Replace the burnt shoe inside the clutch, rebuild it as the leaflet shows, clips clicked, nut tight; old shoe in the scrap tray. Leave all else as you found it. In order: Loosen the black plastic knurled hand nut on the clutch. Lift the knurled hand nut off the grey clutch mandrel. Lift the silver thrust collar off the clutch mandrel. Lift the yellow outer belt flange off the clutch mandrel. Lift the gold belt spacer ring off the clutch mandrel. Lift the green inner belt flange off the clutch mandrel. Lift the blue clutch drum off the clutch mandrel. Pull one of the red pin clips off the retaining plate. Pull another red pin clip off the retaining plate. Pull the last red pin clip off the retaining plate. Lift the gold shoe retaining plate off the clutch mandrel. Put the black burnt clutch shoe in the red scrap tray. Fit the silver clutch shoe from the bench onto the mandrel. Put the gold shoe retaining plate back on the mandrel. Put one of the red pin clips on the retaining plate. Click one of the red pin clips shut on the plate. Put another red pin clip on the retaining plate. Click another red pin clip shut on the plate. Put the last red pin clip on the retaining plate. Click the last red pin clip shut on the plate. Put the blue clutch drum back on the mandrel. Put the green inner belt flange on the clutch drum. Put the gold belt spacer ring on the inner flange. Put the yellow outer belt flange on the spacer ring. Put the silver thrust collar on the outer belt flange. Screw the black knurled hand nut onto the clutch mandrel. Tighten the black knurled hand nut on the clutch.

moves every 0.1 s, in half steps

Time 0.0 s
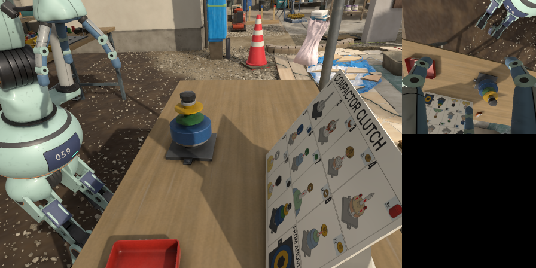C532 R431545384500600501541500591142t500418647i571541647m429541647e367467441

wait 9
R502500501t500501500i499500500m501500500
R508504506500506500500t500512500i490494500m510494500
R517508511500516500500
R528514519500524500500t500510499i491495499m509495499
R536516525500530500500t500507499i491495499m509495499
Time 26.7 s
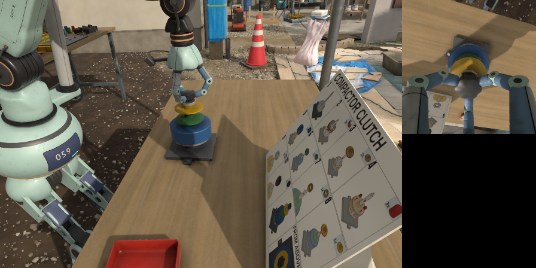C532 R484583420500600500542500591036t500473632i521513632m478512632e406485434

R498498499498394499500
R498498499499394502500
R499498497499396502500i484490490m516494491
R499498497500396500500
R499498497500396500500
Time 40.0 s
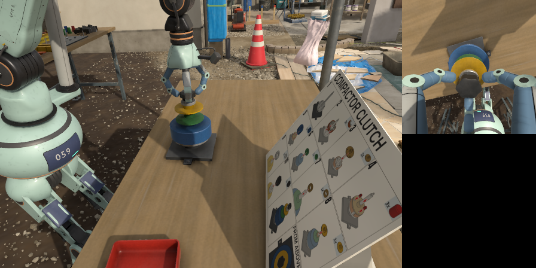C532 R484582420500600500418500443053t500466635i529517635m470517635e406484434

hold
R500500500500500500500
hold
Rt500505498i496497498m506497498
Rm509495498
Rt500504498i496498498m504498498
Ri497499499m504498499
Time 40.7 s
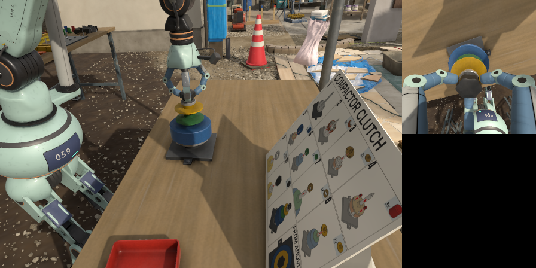C532 R484582420500600500417500444042t500471633i526515633m476514633e406484434

Ri495497499m501499499
Rt500501500i496497500
Rt500498500i499499499m503498498
Rt500502499i493496496m509495495
Rt500507496i488493492m515492491
Rt500509496i487492492m515492491
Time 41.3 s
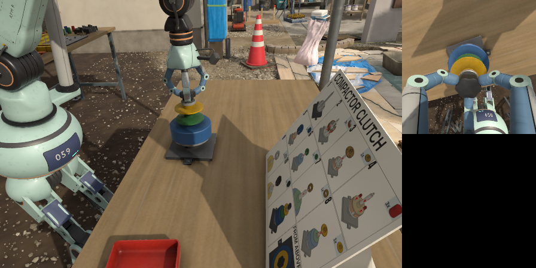C532 R484582420500600500417500444037t500472632i523513632m478512632e406484434

R502498501500498500500t500508496i486492491m516492490
R502494501500484500500t500509496i484491490m517491489
R502490501500466500500t500510496
R502490501500436500500
R502490501498408499500
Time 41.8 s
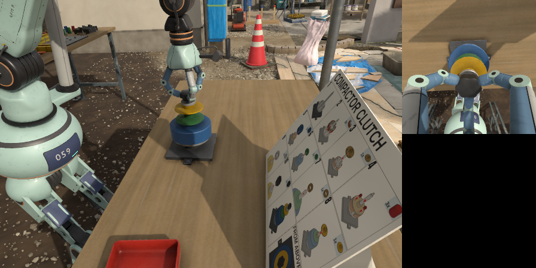C532 R484582420499600500441500419036t500473632i522513632m478512632e406484434

R502490501498396499500t500509495
R502490501500394500500i484492490
R502490501500394500500
R501492503500394500500t500508496i485492491m516492490
R499492502498394499500t500507496i486492491
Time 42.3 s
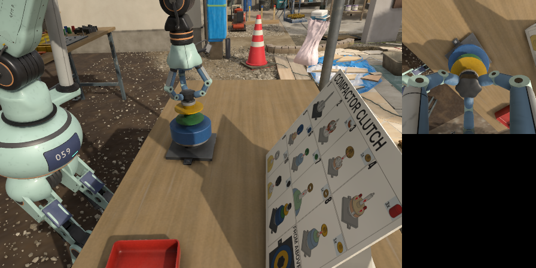C532 R484582420500600500534500406036t500473632i522513632m478512632e406484434

R499492502498394499500m515492490
R499492502500394500500
R499492502499396502500
R499492502498396499500
R499492502498396499500
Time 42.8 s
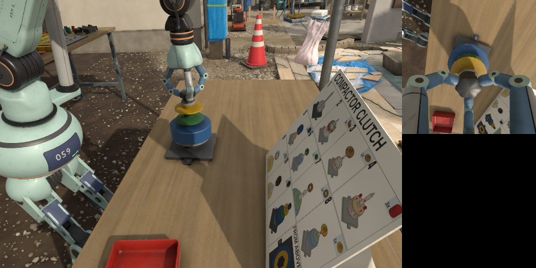C532 R485582420500600500597500476036t500473632i522513632m478512632e406484434

R497492501500394500500
R497492501499394502500
R497492501498394499500
R497492501498394499500
R497492501500392500500
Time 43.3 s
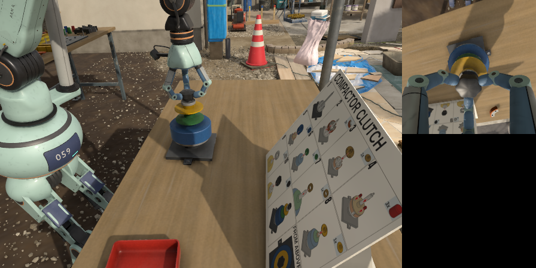C532 R485582420500600500574500568036t500473632i522513632m478512633e406484434

R498492499500394500500
R497492498498394499500
R497492498498396499500
R498492499500396500500
R498492499500396500500i487493491m516493490
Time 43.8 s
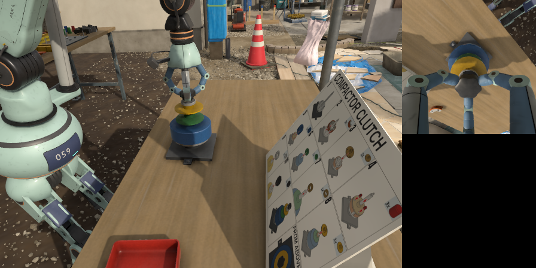C532 R484581420500600500485500599036t500472632i522512632m478512632e406484434

R498494499498394499500
R498500499498394499500t500509496i485493491m516493490
R500500500499396502500i484492490m517492489
R500500500499404502500t500510495
R500500500500440500500
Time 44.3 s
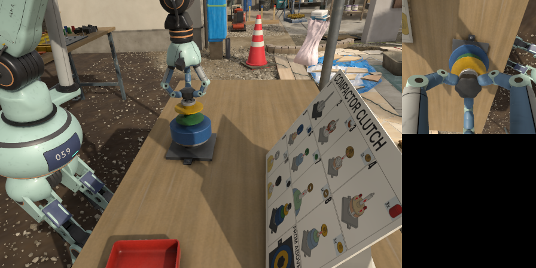C532 R484581420500600500412500548036t500472632i523512631m479512632e405484435

R500500500500478500500i483493490
Rt500508497i485494492m515493491
Rt500505498i488496494m512495493
R500498500i489496495
R499486497t500505498m511496494
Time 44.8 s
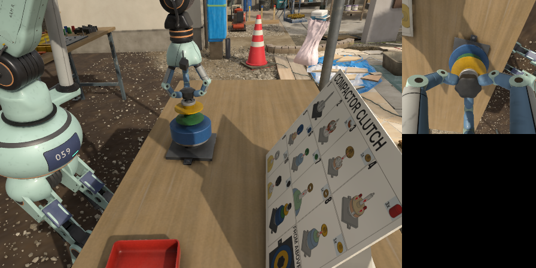C532 R484580420500600500410500544036t500472632i523512632m479512632e405484435

R498474492500504500500t500504498i490497495
R499474470500510500500m510496495
R497478444500516500500i491497496
R495488422500522500500m509497495
R492496408500528500500i491498496
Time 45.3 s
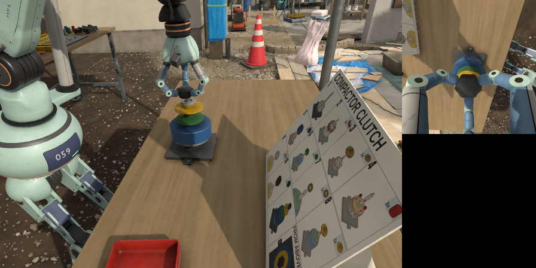C532 R483575406500600500417500556037t500472632i523512632m478512632e404484431

R492500398500530500500t500503499
R491500395498532499500
R491508395498532499500
R493518396500534500500i492497496m509497496
R493536403500536500500
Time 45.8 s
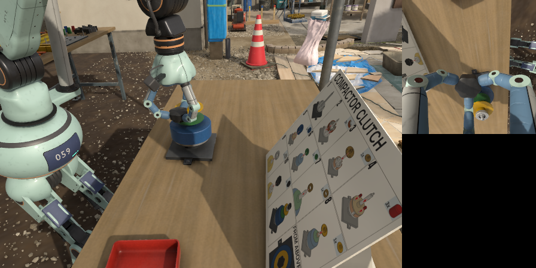C532 R481578378500600501438499579037t500471632i523513632m478512632e408490420

R494554413497536501500
R495574429497534501500t500505498i490497495m510496495
R499586448498530499500t500506497i489496494m511495494
R500598468500526500500t500507497i488495494m512494494
R498600484500522500500m513494493
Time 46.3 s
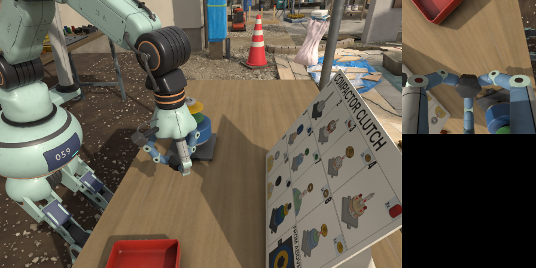C532 R480601363499600501463499593036t500472632i522512631m478512632e414502409

R499594494498518499500t500506497
R500586500498514499500
R502574501498512499500i488496494
R500562500500510500500
R500546500500506500500t500505498i489496495m511495494
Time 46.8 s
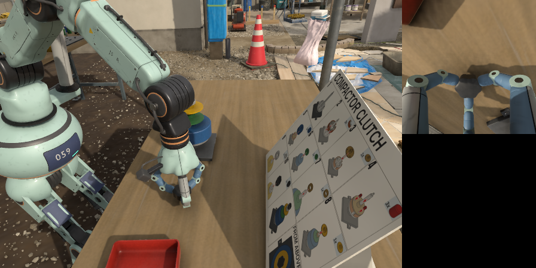C532 R480621363499600500475500597036t500472632i522513631m478512632e419511405

R500530500t500503499i492498497m509497496
R499514502
hold
hold
Rt500502499i494498497m507497497
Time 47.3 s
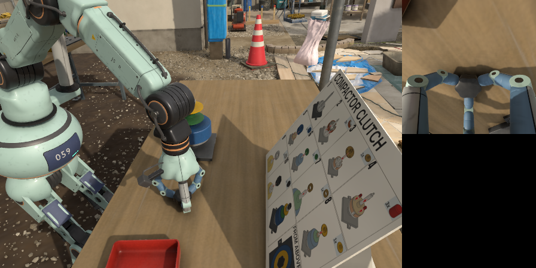C532 R480624363500600500475500597037t500472632i522513632m478512632e420513404

Rt500501500i498499499m502499499
Rt500499500i501500500m499500500
Rt500497500i502502500m498502500
Rt500495501i504503500m496502499
Rt500494503i506504503m493504503
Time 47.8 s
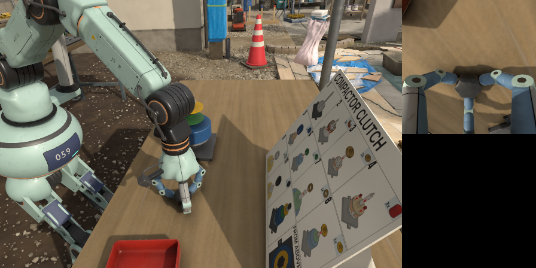C532 R480624363500600500475500597045t500468633i526515632m475514632e420513405

Rt500497502m494503503
Ri502501502m497502502
R500498500
R500488500t500501500
R500474500500502500500
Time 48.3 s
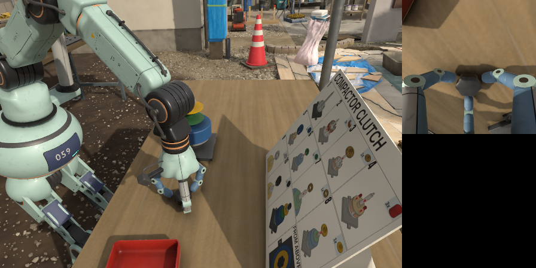C532 R480622363500600500476500597052t500466635i529517635m471517635e420513405

R500456500500504500500
R500438500500506500500
R500422500500510500500
R499410502500514500500
R500402507500516500500
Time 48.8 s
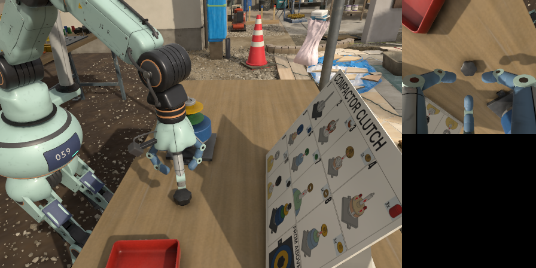C532 R480603363500600500485500599051t500466635i529517635m471517635e416504408

R500402517500518500500
R502408533502522501500
R503416548502524501500
R505430564500526500500
R505444581500526500500
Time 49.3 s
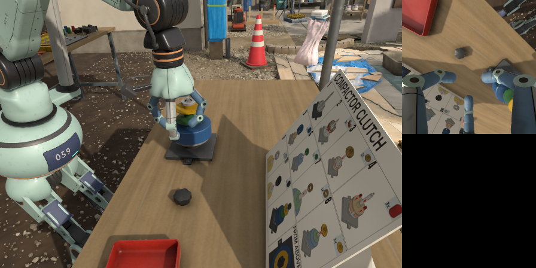C532 R481580376500600499507501600051t500466635i529517635m471517635e409493416

R506464591502526501500
R507480597502526501500
R507490599503526499500
R509496600503524499500
R509500600500524500500
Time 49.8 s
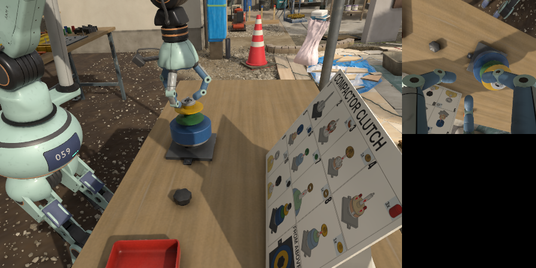C532 R483576402500600500530500595051t500466635i529517635m471517635e405485428

R509504598500524500500
R506516587503520499500
R504530568503516499500
R503540538502510501500
R502544511
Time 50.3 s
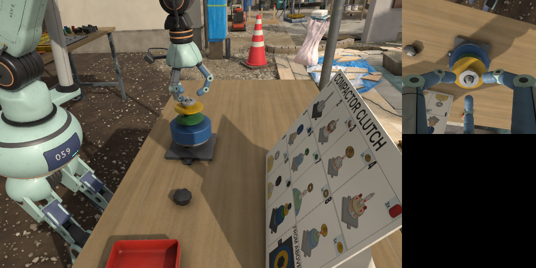C532 R484583420500600500544500590051t500466635i529517635m471517635e406484435

R500540500
R501526498
R500512500
hold
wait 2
Rt500505498i496498498m504498498
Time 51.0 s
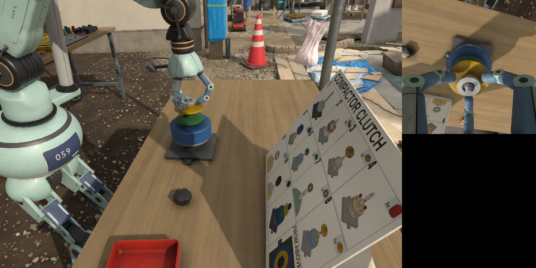C532 R484587420500600500544500590051t500466635i529517635m471517635e408486434

hold
Rm504498498
Ri496497499m505498499
Ri495497500m505497500
Rt500498501
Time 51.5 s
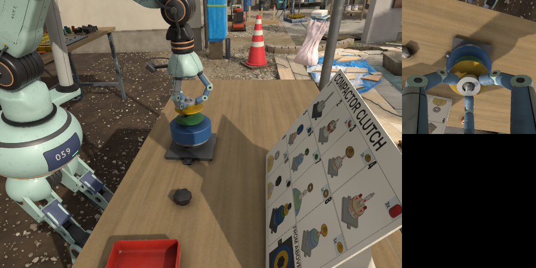C532 R484587420500600500544500590040t500471633i524513633m477514633e408486434

Rt500498500i498499498m502499498
Rt500501499i496498496m504498496
Rt500504498i493497495m507496495
Ri494497497m506497497
hold
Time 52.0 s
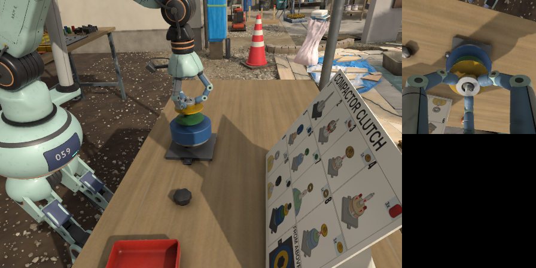C532 R484588420500600500544500590037t500471632i522512631m478513631e408486434

hold
R498492499
R498480499
R502464494500502500500
R506448485500506500500
R515452464500514500500t500501500i496498498m505498498
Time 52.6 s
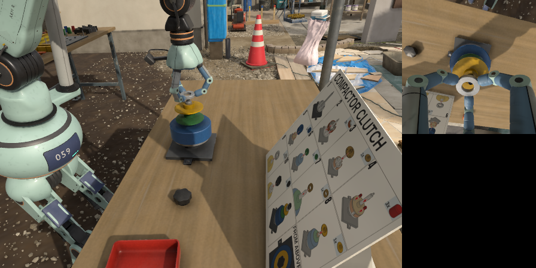C532 R485580418500600500546500589037t500471632i522512631m478513631e406484434

R526472433500524500500i495498498m505497498
R536490411500532500500t500502499m506497497
R539498403500534500500i494498498
R537504402498536499500
R536510404498536499500m505498498
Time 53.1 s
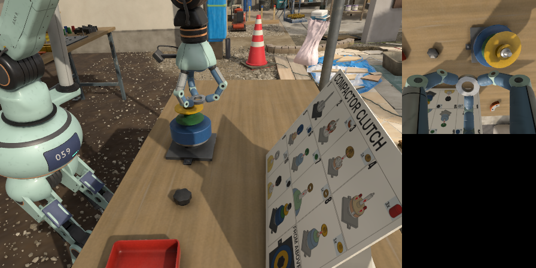C532 R494577396499600500569500572037t500471633i522512632m478512631e414494425

R534526414498536499500t500503499
R532548425498536499500
R524570439499534497500
R518588456499532497500
R511598473500528500500
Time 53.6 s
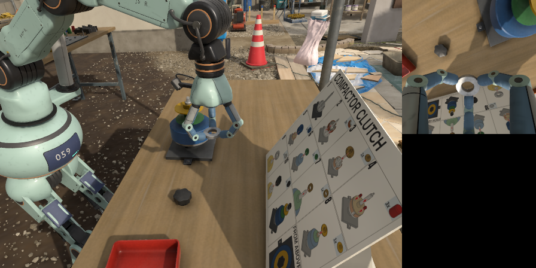C532 R501592377500600500589500546037t500471633i522512632m478512631e424511414

R507600486500524500500
R503596495498520499500
R501590498498518499500
R500584500498516499500
R500572500500512500500
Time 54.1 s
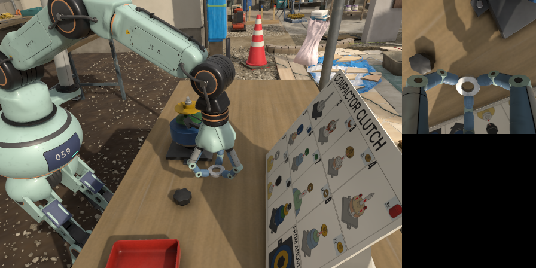C532 R502617375500600500596501528037t500471633i522512632m478512631e429523411

R500554500501508498500
R500538500t500502499i495499498m504498498
R499520502500502500500t500501499i496500498
Rm503499499
R502504501t500501500i496499498m504498498
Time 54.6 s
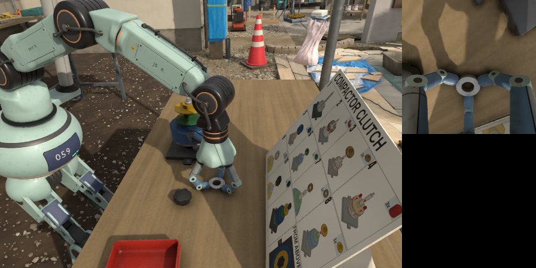C532 R502626375500600500597500524037t500471632i522513631m478513631e431527410

Rt500502500i495498498m505498498
hold
Rt500501500i497499499m503499499
Rt500499500i500500501m500500501
Rt500498500i502501500m498501500
Rt500496501i504503500m496502500
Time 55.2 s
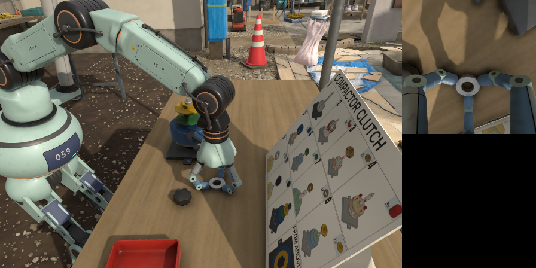C532 R502626375500600500597500524039t500470631i523513631m477513631e431527410

hold
hold
R497496501t500497502m498502501
R497482501t500496502i502501501
R500460500500502500500t500497502i501500500m499501500
